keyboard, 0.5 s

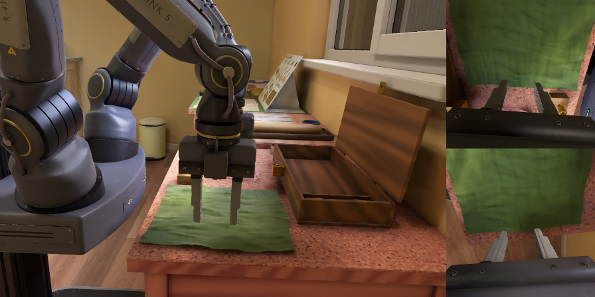R -1 255 493, 0 100 0, 100 0 -6, 46. L 14 254 706, 0 100 1, -100 0 7, 46. Base. Camera 314, 1 28 96, 100 -4 0

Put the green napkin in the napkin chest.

R> d1 f42 w8 q2 L> a7 f42 w7 q2
